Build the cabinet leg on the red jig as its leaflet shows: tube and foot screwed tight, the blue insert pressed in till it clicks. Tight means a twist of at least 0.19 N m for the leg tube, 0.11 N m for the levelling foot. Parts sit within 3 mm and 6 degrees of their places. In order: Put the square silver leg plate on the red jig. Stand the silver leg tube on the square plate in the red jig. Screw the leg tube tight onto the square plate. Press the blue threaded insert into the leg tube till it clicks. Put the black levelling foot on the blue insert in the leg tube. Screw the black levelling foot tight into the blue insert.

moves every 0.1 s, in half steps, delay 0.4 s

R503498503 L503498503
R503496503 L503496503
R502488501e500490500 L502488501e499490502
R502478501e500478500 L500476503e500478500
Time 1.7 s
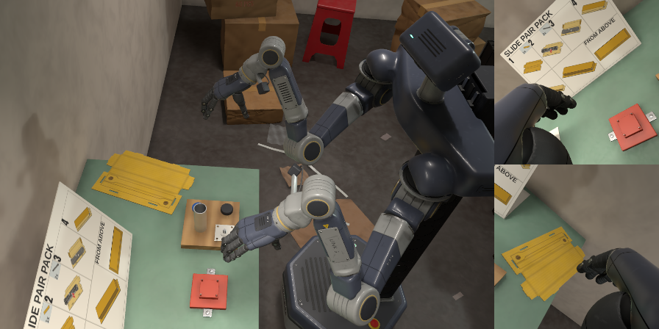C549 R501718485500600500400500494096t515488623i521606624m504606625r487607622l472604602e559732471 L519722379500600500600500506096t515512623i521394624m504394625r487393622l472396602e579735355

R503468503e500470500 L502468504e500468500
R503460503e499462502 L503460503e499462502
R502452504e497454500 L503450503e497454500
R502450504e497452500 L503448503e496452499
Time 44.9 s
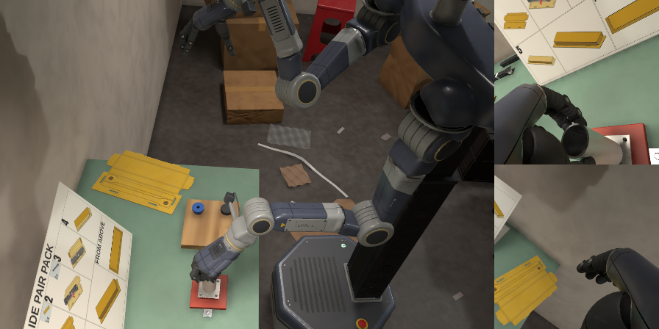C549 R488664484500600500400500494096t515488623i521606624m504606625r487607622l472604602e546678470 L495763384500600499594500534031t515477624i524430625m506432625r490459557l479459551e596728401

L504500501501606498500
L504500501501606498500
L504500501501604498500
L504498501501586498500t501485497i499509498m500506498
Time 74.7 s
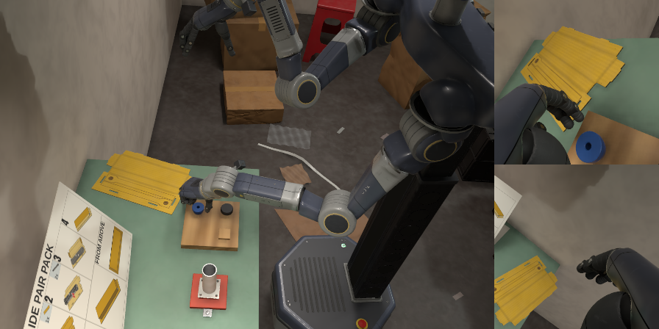C549 R488664485500600500400500494096t515488623i521606624m504606625r487607622l472604602e546678470 L482778449500600500579500439051t515487625i524421626m506421625r490460566l479461560e574721404

Lt501495498i500505499m500504499
Lt502482495i499510497m500508497r500499498l500499498
Lt503472491i498514496m500512495r500500497l501500497
Lt502475492i498512496m500510496l501499497
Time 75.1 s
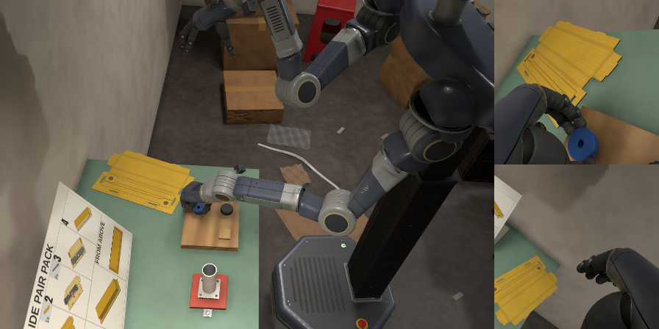C549 R488664485500600500400500494096t515488623i521606624m504606625r487607622l472604602e546678470 L482782449500600500580500440033t515477625i524429626m506429625r490460566l479461560e574721405

Lt502475493i498513497m500511497r500500497l501499497
L503498500t502477494r500500497l501500498
L503490500l500500498
L501480498t502479494i498512497m500510496r500500497l500500498
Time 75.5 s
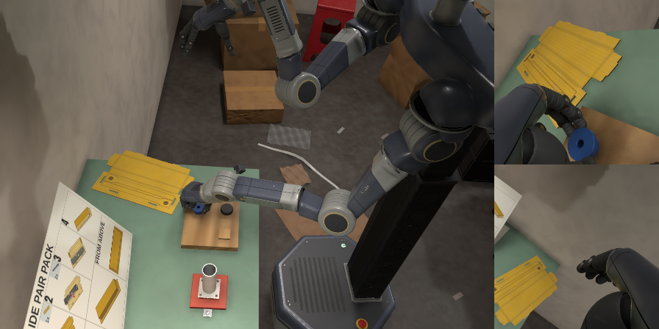C549 R488664485500600500400500494096t515488623i521606624m504606625r487607622l472604602e546678470 L482783449500600500580500440030t515477624i524431625m506432625r490459564l479461558e574721405

L503466490500494500500t501481495i499510497m500508497l500500498
L507454477500488500500t501484496i499509498m500507497r499499497l500499498
L511446457500482500500t501485497i499508498m500506498l500499498
L515444439500476500500t501486497
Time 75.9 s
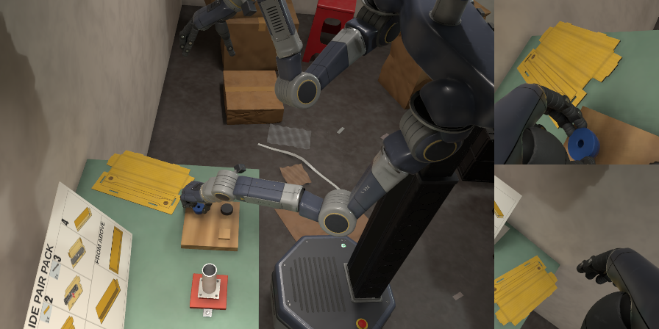C549 R488664485500600500400500494096t515488623i521606624m504606625r487607622l472604602e546678470 L483781449500600500580500440030t515476624i524431626m506432625r491460561l479460555e574721405

L517448428500472500500r500499498l500499499
L518452423500472500500l500499499
L517456422500470500500r500499499
L516460419500470497500
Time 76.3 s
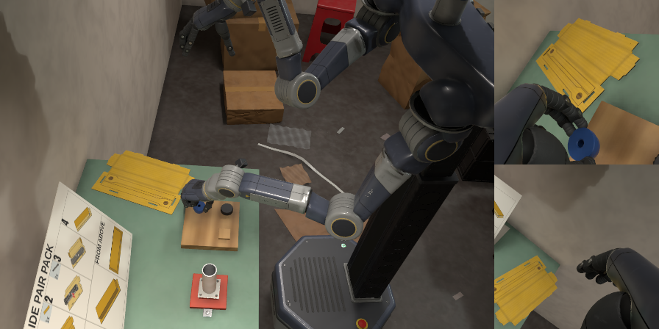C549 R488664485500600500400500494096t515488623i521606624m504606625r487607622l472604602e546678470 L484771441500600500586500449031t515477624i524431626m506431625r490459558l479459552e578723403

L518464418500470497500
L518466418500470500500
L519470416500472500500
L519472413498472499500
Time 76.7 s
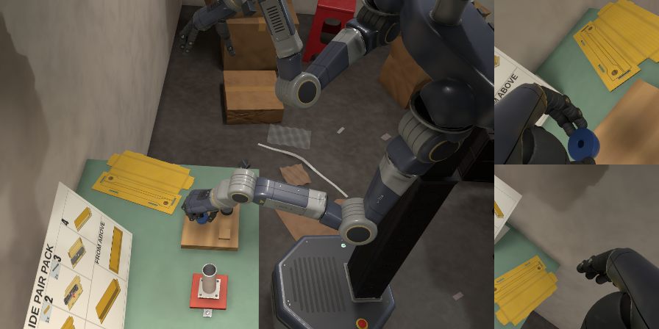C549 R488664484500600500400500494096t515488623i521606624m504606625r487607622l472604602e546678470 L487761424499600500595501470031t515477624i524431626m506431625r490458556l478458551e586726402

L519476413498470499500
L519482416500470500500
L517494428500472500500
L514502444498476499500
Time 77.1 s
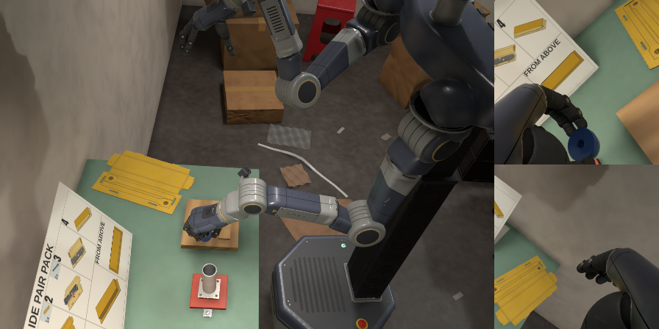C549 R488664484500600500400500494096t515488623i521606624m504606625r487607622l472604602e546678470 L491754405500600501600500492031t515477624i524431626m506431625r490458556l478458551e590727402

L509510465498480499500
L504514483499486502500
L502510494499494502500
L503502500
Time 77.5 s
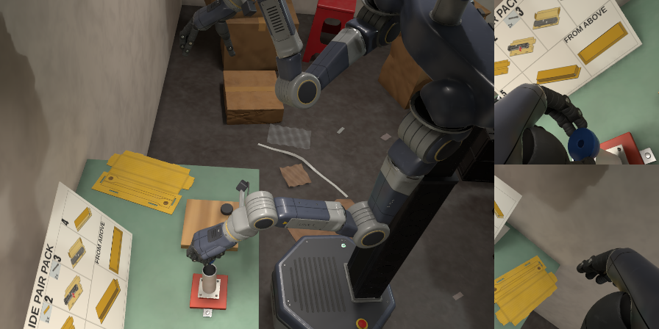C549 R488664484500600500400500494096t515488623i521606624m504606625r487607622l472604602e546678470 L494751387500600501599500514031t515477624i524431626m506431625r490458556l478458551e592727401

hold
hold
hold
hold
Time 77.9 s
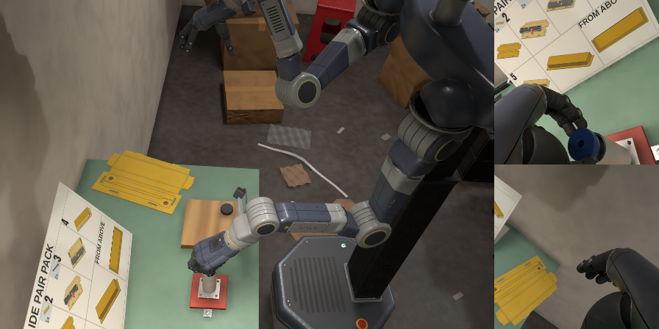C549 R488664484500600500400500494096t515488623i521606624m504606625r487607622l472604602e546678470 L495754383500600500597500523031t515477624i524431626m506431625r490458556l478458551e593728401

hold
L503498503
hold
L503498503500498500500
Lt502485497r500499499
L502498501500500500500
L502500501
L502502501
L502506501
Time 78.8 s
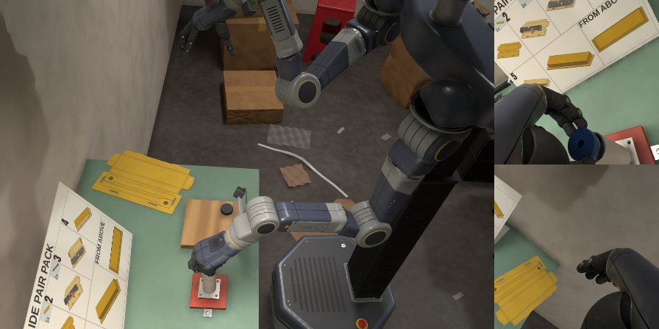C549 R488664484500600500400500494096t515488623i521606624m504606625r487607622l472604602e546678470 L495754384500600500597500523031t515477624i524431626m506431625r490458556l478458551e593728402

L502508501
L503508503
L503508503
L502508501
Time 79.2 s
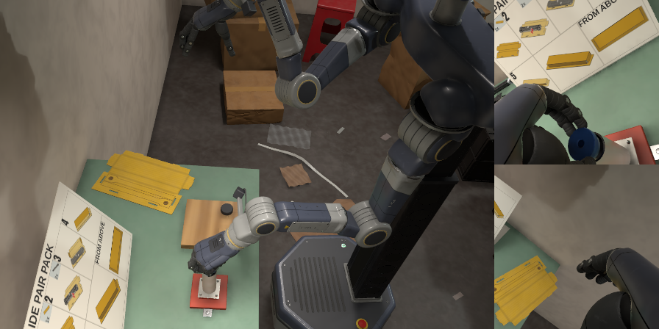C549 R488664484500600500400500494096t515488623i521606624m504606625r487607622l472604602e546678470 L495754384500600500597500523031t516477625i524431626m506431625r490457556l478458551e593728402

L502510501
L502510501
L503508503
L504508501
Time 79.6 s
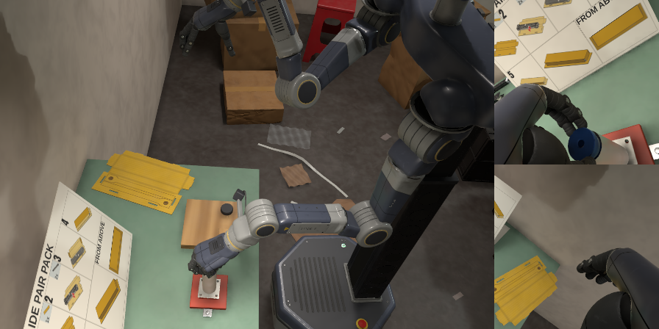C549 R488664484500600500400500494096t515488623i521606624m504606625r487607622l472604602e546678470 L495757384500600500597500523031t516477625i524431626m506431625r490457556l478458551e594728402

L504508501
L502508501500502500500
hold
L504506501500500500500
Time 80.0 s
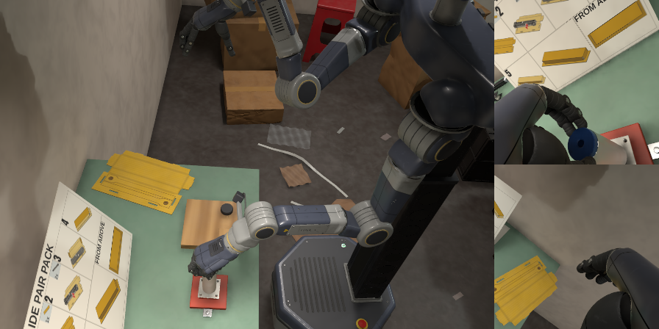C549 R488664484500600500400500494096t515488623i521606624m504606625r487607622l472604602e546678470 L495759384500600500597500523031t516477625i524431626m506431625r490457556l478458551e595728402

Lt501484496i498509498
L502498501
hold
L500500500
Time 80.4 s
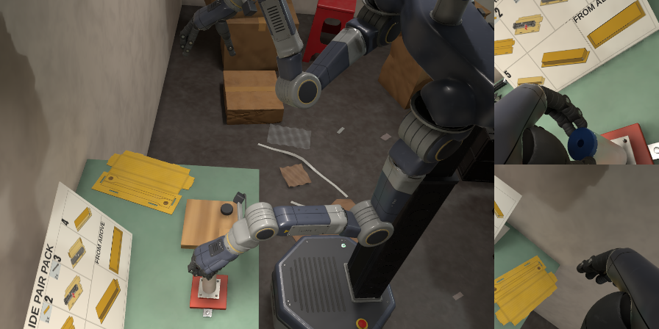C549 R488664485500600500400500494096t515488623i521606624m504606625r487607622l472604602e546678470 L495759384499600500597501522031t516477624i524431625m506432625r490457556l478458551e595728402

hold
L502498501
hold
hold
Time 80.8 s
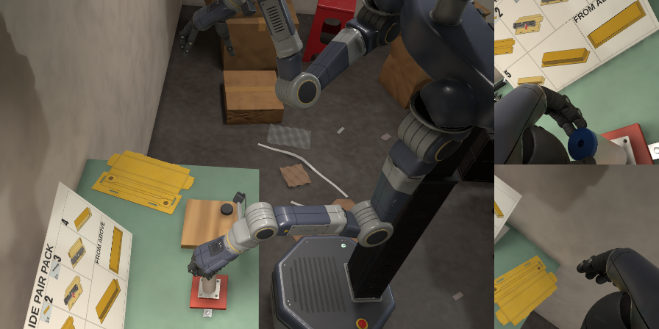C549 R488664484500600500400500494096t515488623i521606624m504606625r487607622l472604602e546678470 L495759384499600500597501522031t516477624i524431626m506431625r490457556l478458551e595728402

hold
Lt500485497i499509498
L504502501500496500500t500493499i500504499m500503499
L504506501500494500500t500501500i500499500m500499500
L504504501500494500500t500502500i500498500m500498500
L504500501500494500500t500503500i499497500m500497500
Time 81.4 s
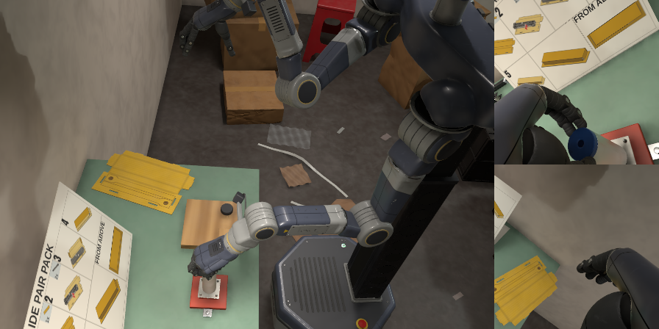C549 R488664484500600500400500494096t515488623i521606624m504606625r487607622l472604602e546678470 L495759384499600500597501522031t516477624i524431626m506431625r490457556l478458551e595728402

L502488501500496500500t500504500i500496500m500496500
L502476504500498500500t500508500i500491500m500491500r500501502l500501502
L505462515500494500500t500513500i500486500m500486500r500501503l501502503
L507456532500486500500r500502507l501502506
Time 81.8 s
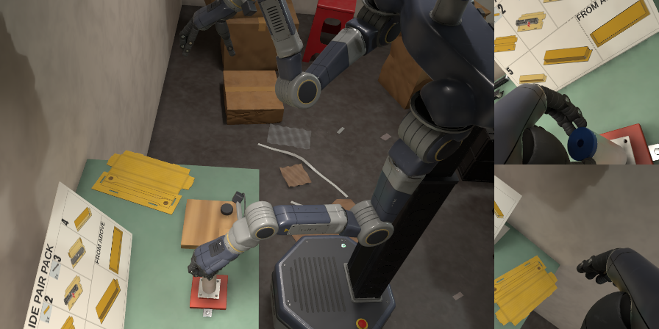C549 R488664485500600500400500494096t515488623i521606624m504606625r487607622l472604602e546678470 L495759384499600500597501526034t515478625i524429626m506430625r490457556l478458551e595728403

L510468559500480500500r500500505l500501503
L514486583498474499500r500501503
L515502594498470499500r500500502l500500502
L515512594500468500500r500500502
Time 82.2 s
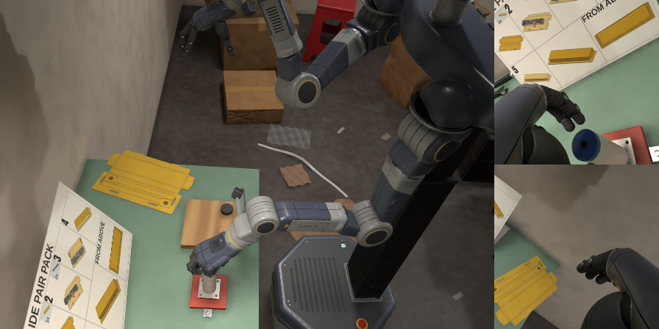C549 R488664484500600500400500494096t515488623i521606624m504606625r487607622l472604602e546678470 L495755385499600500596501529051t515486625i524420626m507421625r490458557l478459552e594728403

L516520590500468500500r500500502
L514524588500468500500r500500502l500500502
L514528588501468498500r500500502
L515530587501468498500r500500502
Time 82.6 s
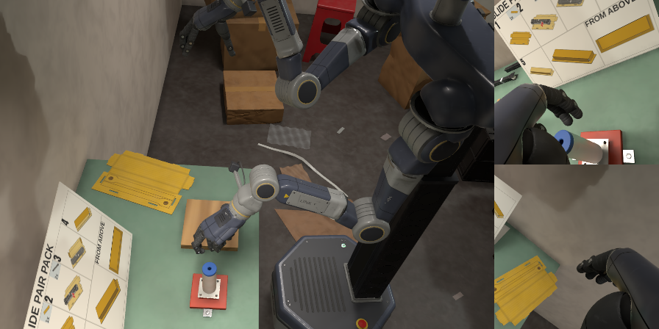C549 R488664484500600500400500494096t515488623i521606624m504606625r487607622l472604602e546678470 L498751401499600500588501547064t515493625i524414626m507414625r490459562l478460556e595728405

L514534585500468500500l501501501
L514538583500468500500
L513544580503468500500
L513548574503470500500
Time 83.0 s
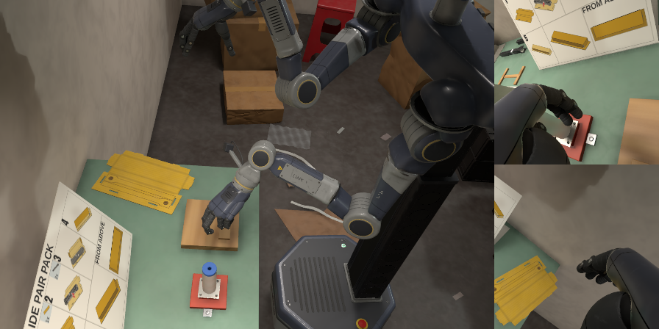C549 R488664484500600500400500494096t515488623i521606624m504606625r487607622l472604602e546678470 L501757421500600500574501567064t515493624i524414626m507414625r490459565l478460559e591727408

L510546559500470500500
L509542542500472500500
L506534524503478500500
L502524510503486500500
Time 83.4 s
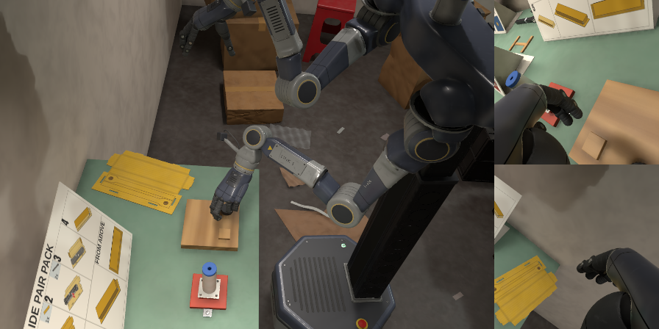C549 R488664485500600500400500494096t515488623i521606624m504606625r487607622l472604602e546678470 L504765439500600500555500583064t515493625i524414626m507414625r490459566l479461560e582725415

L502512501500492500500
hold
hold
hold
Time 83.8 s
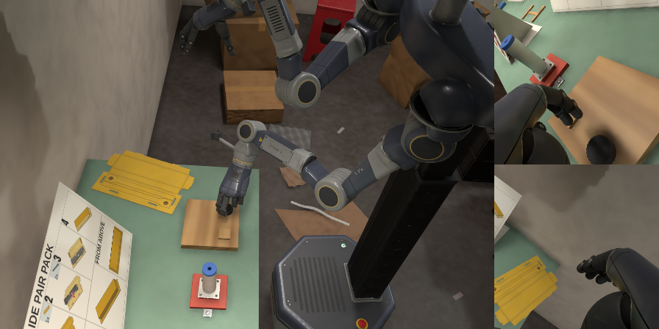C549 R488664485500600500400500494096t515488623i521606624m504606625r487607622l472604602e546678470 L505774449500600499538501592064t515493625i524414626m507414625r490459566l479461560e575721423

hold
hold
hold
hold
L501508498t500492500i500508500m500508500
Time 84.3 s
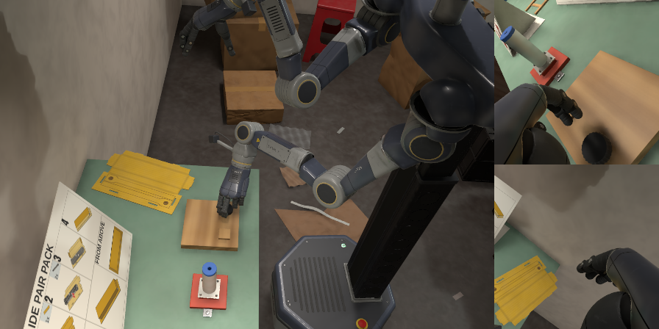C549 R488664485500600500400500494096t515488623i521606624m504606625r487607622l472604602e546678470 L505777449500600500533500594064t515493625i524414626m507414625r490459566l479461560e574720424

L502516501t500488500i500511500m500512500
L500522503i500511500m500512500
L500526503502500501500t500490500i500512500m500512500
L502522501t500491500i500506500m500505500
L503514500t500497500i500506500m500505500
Lt500501500i500502500m500501500
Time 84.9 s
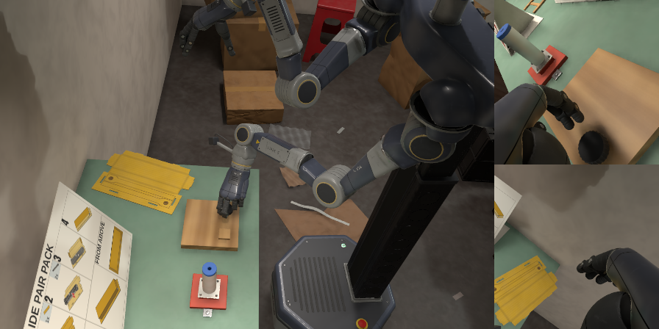C549 R488664485500600500400500494096t515488623i521606624m504606625r487607622l472604602e546678470 L505779449500600500533500594048t515485625i524422626m507423625r490459566l479461560e574720425

Lt501491498i499507499m500505499r500500499l500500499
Lt502479495i499511497m499509497r500500497l500500497
Lt502475493i498513496m499511496l501500497
Lt502478494i499511497m500509497r500500497
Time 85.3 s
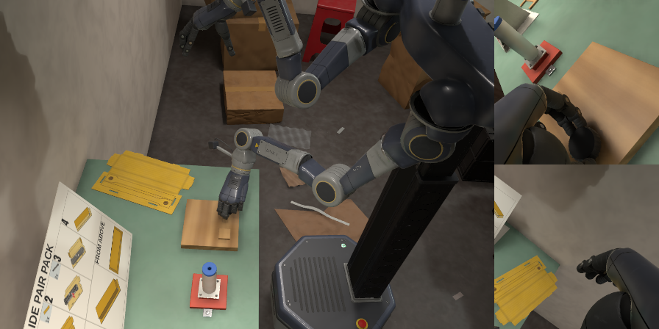C549 R488664485500600500400500494096t515488623i521606624m504606625r487607622l472604602e546678470 L505784450500600500533500594034t515479625i524430626m506431625r490459566l479461560e574720425

Lt502479495i499512497m500509497r500500497l501499497
Lt501482496i499511498
L501492498t501483496i498510498m500508498r500500497
L501480498t501485497i498509498m500507498r500500497l500500498
L500462494500494500500t501487497i499508498m500506498l500500498
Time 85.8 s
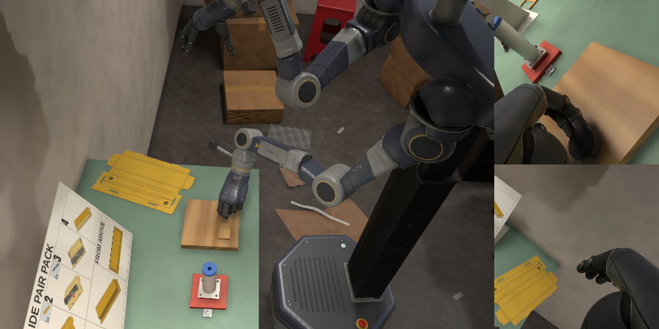C549 R488664485500600500400500494096t515488623i521606624m504606625r487607622l472604602e546678470 L505784450500600500533500594030t515477624i524431625m506432625r490460563l480461557e574720425

L500448484500486500500t501490498i499507498m500505498r499499497l500500498
L496438462500480500500t501491499i499506499m500504499l500499498
L494436439500474500500t501492499i499505499m500503499
L493440425498470499500r500499499l500499499
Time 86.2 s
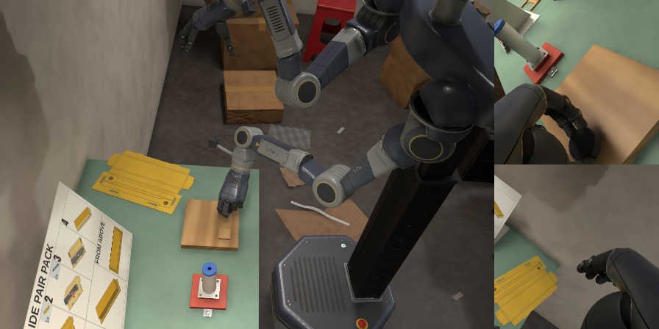C549 R488664485500600500400500494096t515488623i521606624m504606625r487607622l472604602e546678470 L505781449500600500533500594031t515477624i524431626m506433625r491460560l479460554e574720425

L489444420498468499500r500498499l500499500
L489446417500466500500t501492498m500502499r500499500e478490476
L490448416500468500500t501493499i499504499l500500501e477490475
L490452416498468499500r500500501
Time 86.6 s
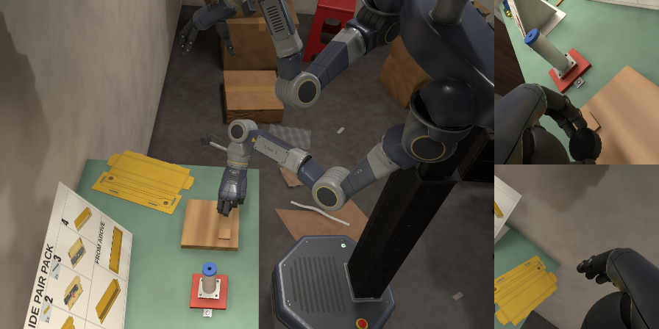C549 R488664485500600500400500494096t515488623i521606624m504606625r487607622l472604602e546678470 L504767439500600501516499599032t515478625i524431626m506433625r490459557l479459552e573720422

L489456414497468500500t501490498i499505499m500503499e479488500
L489458412499468502500t502488498i499506499m500504499e480486517
L489462412500468500500r500500499l500500499e476480516
L490468410498468499500i499507498e466474503
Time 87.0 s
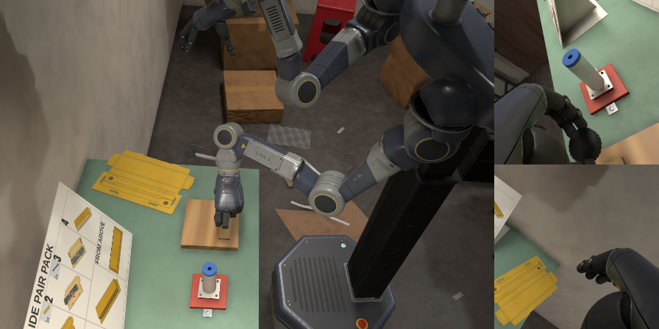C549 R488664485500600500400500494096t515488623i521606624m504606625r487607622l472604602e546678470 L501756421500600501491499600032t515479625i524431626m506432625r490458557l478459552e570719417

L490476410497468500500t501490498r500499498l500499499e462472486
L491488421499470502500e464474480
L494502437499472502500t500491498i500506499
L496514462497478500500
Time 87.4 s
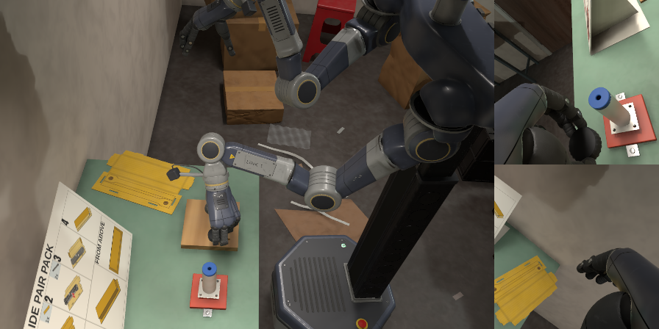C549 R488664485500600500400500494096t515488623i521606624m504606625r487607622l472604602e546678470 L498747401500600501466499594031t516478625i524431626m506432625r490458557l478459552e565716419

L500516484500484500500t500489498i499507499
L503510497500492500500
hold
L503498503499500502500t501490498i499506498
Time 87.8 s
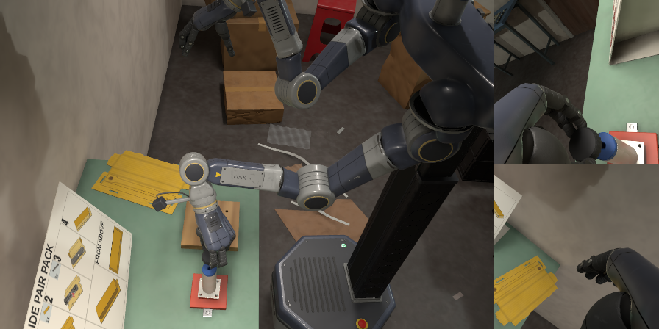C549 R488664484500600500400500494096t515488623i521606624m504606625r487607622l472604602e546678470 L495746386500600501448500585031t516478625i524431626m506433625r490457556l478458551e558710415

hold
L502498501t501491498m500503499
Lt501490498m500504499
L503500503t502488498i499507499
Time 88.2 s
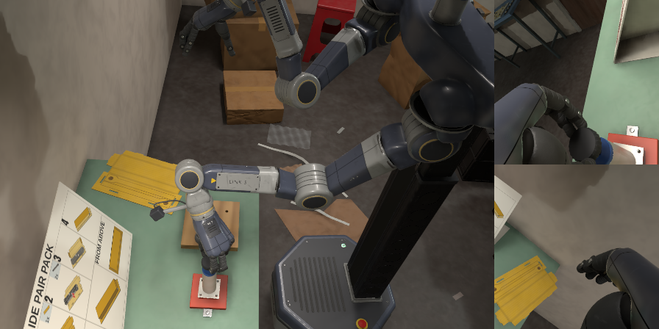C549 R488664485500600500400500494096t515488623i521606624m504606625r487607622l472604602e546678470 L495748383500600500442500581031t515478624i524431626m506433625r490457556l478458551e556709414

L505502504t502486497i499508498m500505498
L505506504
L504508501t501487497
L503508500
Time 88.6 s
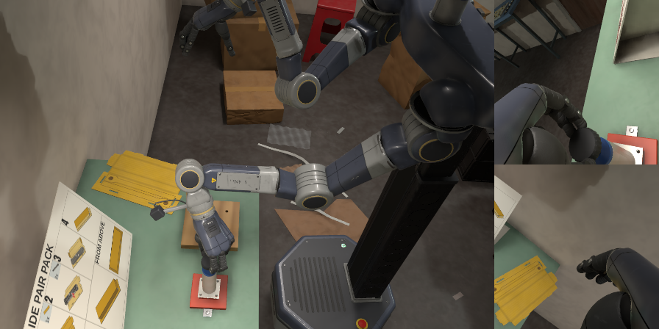C549 R488664484500600500400500494096t515488623i521606624m504606625r487607622l472604602e546678470 L495748383500600500442500581031t515478624i524431625m506433625r490457556l478458551e556709414

L503508500
L502510501
L502510501
L502508501t501485497
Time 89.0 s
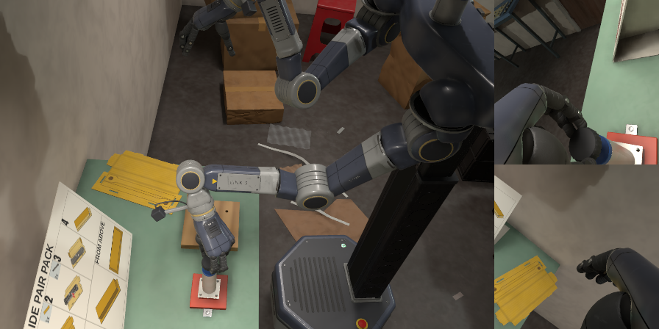C549 R488664485500600500400500494096t515488623i521606624m504606625r487607622l472604602e546678470 L495750384500600500442500581031t516478624i524431625m506433625r490457556l478458551e557709415

L504508501
hold
hold
hold
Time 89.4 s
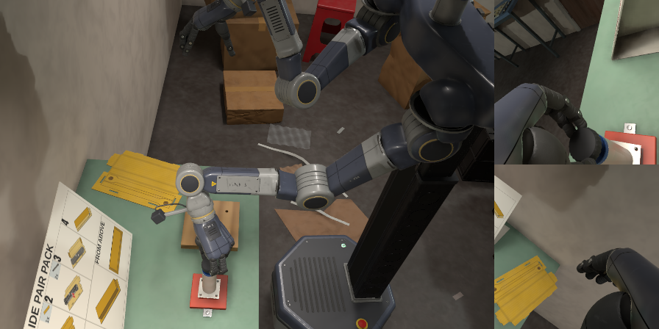C549 R488664485500600500400500494096t515488623i521606624m504606625r487607622l472604602e546678470 L495752384500600500442500581031t516478624i524432625m506433625r490457556l478458551e557709414

L503500500500516500500t501487497
L503500500500536500500
L501500498500562500500
L501500498500586500500
L501500498500596500500
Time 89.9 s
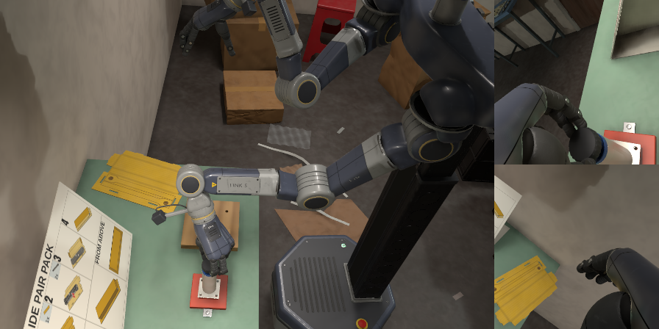C549 R488664485500600500400500494096t515488623i521606624m504606625r487607622l472604602e546678470 L495753384500600500442500581031t515478624i524432625m506433625r490457556l478458551e557710415

L502500501500598500500
L502500501500598500500
L502500501500598500500
L502500501502598501500
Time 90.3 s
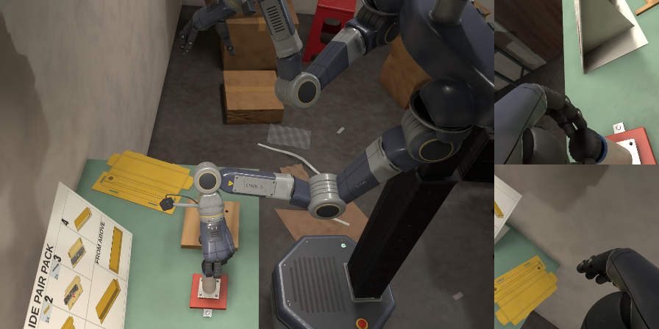C549 R488664485500600500400500494096t515488623i521606624m504606625r487607622l472604602e546678470 L495753383500600500483500599031t515478624i524432625m506433625r490457556l478458551e568718413

L502500501502598501500t501486497
L502500501500598503500
L502500501500598503500
L500500503500598500500
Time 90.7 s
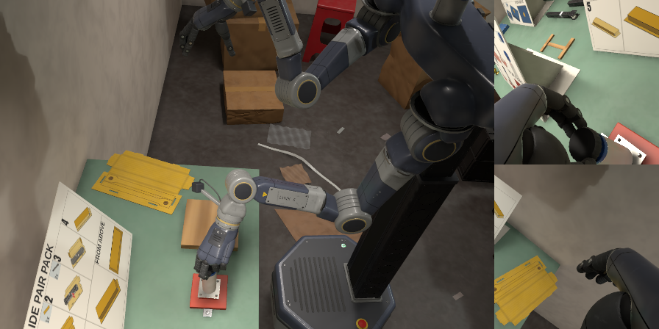C549 R488664484500600500400500494096t515488623i521606624m504606625r487607622l472604602e546678470 L495753383501600500555499584031t516478624i524432625m506433625r490457556l478458551e585726409

L500500503500598500500
L502500501502600501500
L503500503503600500500
L503500503501598498500
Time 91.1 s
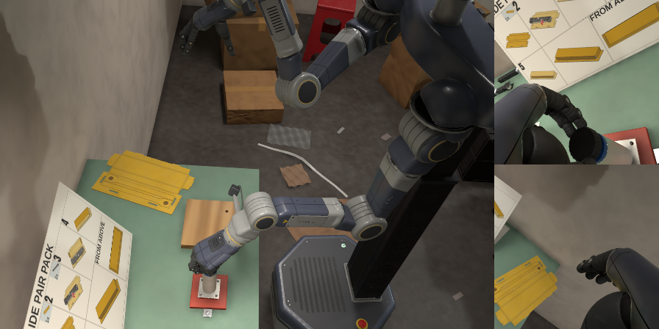C549 R488664484500600500400500494096t515488623i521606624m504606625r487607622l472604602e546678470 L495753383500600500597500524031t516478624i524431625m506433625r490457556l478458551e592728406

L503500503501598498500
L503500503500598500500
L503500503500594500500
L504500501501576498500
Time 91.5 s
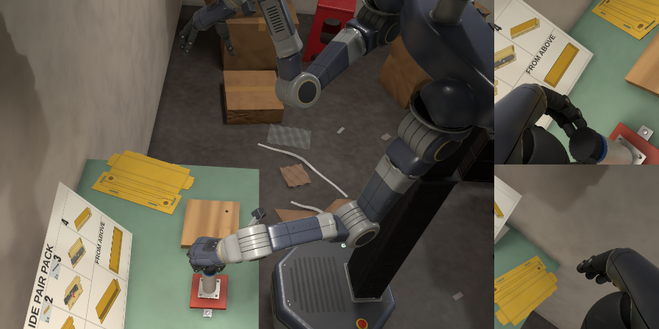C549 R488664484500600500400500494096t515488623i521606624m504606625r487607622l472604602e546678470 L494753384500600499587500451031t516478624i524431625m506433625r490457556l478458551e583724398

L504500501500554500500t500485497m500506498
L504500501500530500500
hold
Lt500486497
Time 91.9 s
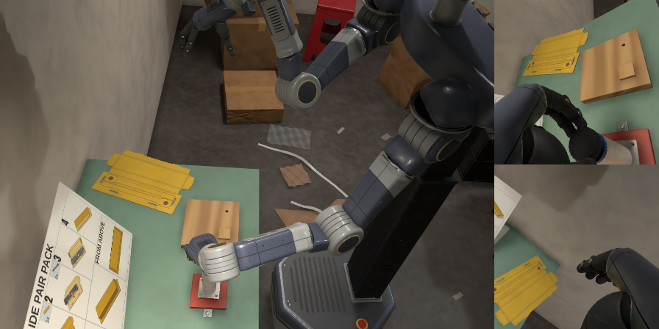C549 R488664484500600500400500494096t515488623i521606624m504606625r487607622l472604602e546678470 L494754384500600499531500405031t516478624i524431625m506433625r490457556l478458551e568713387

hold
L502500501t501490498i499506499m500504499
Lt500497500i500502500m500502500
L502500501499494502500t500501500i500499500m500499500
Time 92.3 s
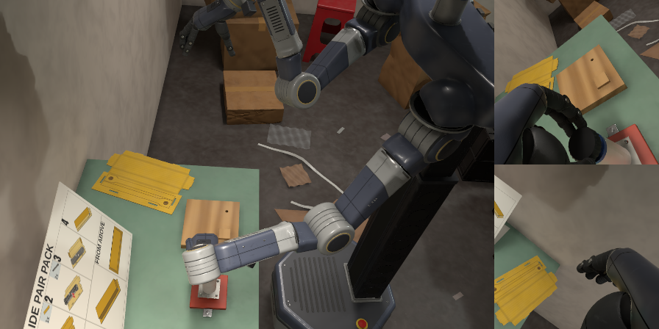C549 R488664485500600500400500494096t515488623i521606624m504606625r487607622l472604602e546678470 L495753384500600500505500400031t515478624i524431625m506432625r490457556l478458551e562708384

L502500501499480502500t500502500i500498500m500498500
L502500501500460500500t501503500i500497500m500497500
L503500503500434500500t501504500i500496500m500496500
L502498501500412500500t500504500i500494500m500493500r500502503l501502503
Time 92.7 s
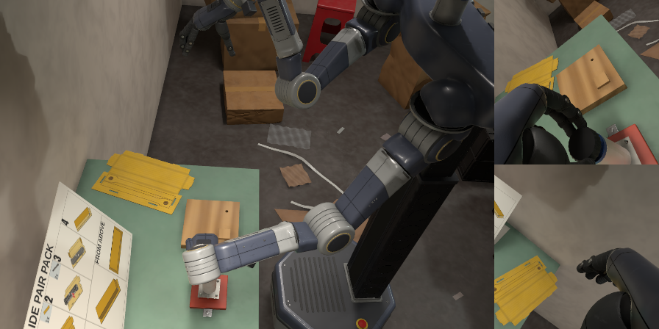C549 R488664484500600500400500494096t515488623i521606624m504606625r487607622l472604602e546678470 L495753384500600500505500400032t515478624i524431626m506432625r490457556l478458551e562708384

L503498500500404500500t500502500l500501503
L503498503500404500500r500502507l500501504
L503498503500404500500m500499500r500500504l500501502
L502498501500404500500r500501503l501502504
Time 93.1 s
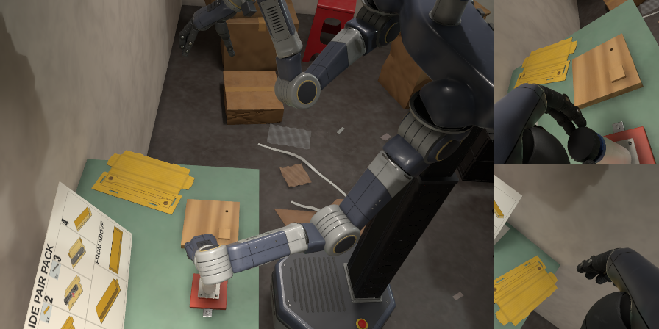C549 R488664484500600500400500494096t515488623i521606624m504606625r487607622l472604602e546678470 L494754384500600500535500406038t515481624i524428626m506429625r490457556l478458551e569714388

L502498501498402499500r500500502
L502500501497402500500r500500502l501501504
L500500503499404502500r500500502l500500502
L502498504500404500500r500500502
